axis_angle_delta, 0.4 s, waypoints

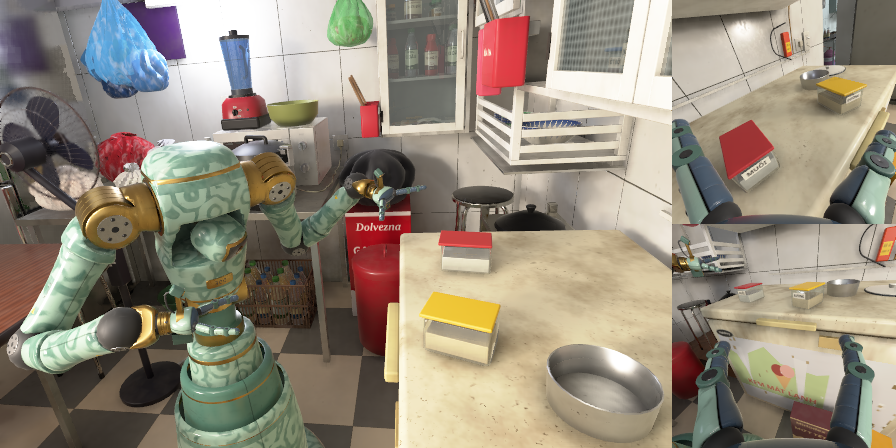R 301 -53 94, 39 92 -7, 92 -39 -3, 83, tips 0 -50 96, 0 49 97. L 267 393 164, 100 3 -7, 1 -96 -27, 83, tips 0 71 81, 0 -71 82. Camera 884 -234 461, -77 53 -36, 59 80 -8

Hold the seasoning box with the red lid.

right position: 0.4 2.4 0.0; rotation: -0.95 0.21 -0.22 1.1
left position: 0.0 0.6 -1.6; rotation: -0.42 0.08 0.90 5.0; thumb: 0.0 -0.5 0.5; index: 0.0 0.6 0.5
